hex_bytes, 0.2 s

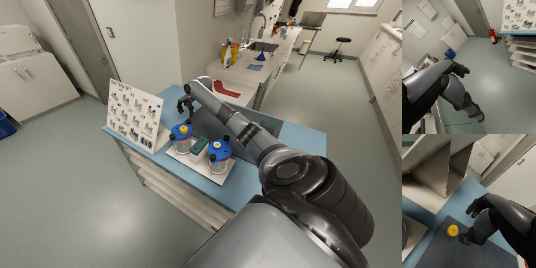R -87 508 684, 0 100 0, -82 0 57, 53, tips 17 11 124, 27 81 125, 6 81 124, -13 40 67. L -577 225 -126, 0 100 0, 62 0 -79, 96, tips 17 13 122, 29 -106 123, 6 -107 125, -18 -107 121. Base. Head -38 45. Camera 629, 0 71 71, 100 0 0

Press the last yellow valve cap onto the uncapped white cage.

80580097E80980E87C70B800800800800800800800800800800800800800800800800800800000800800800800800800800800800800800800800800800800800
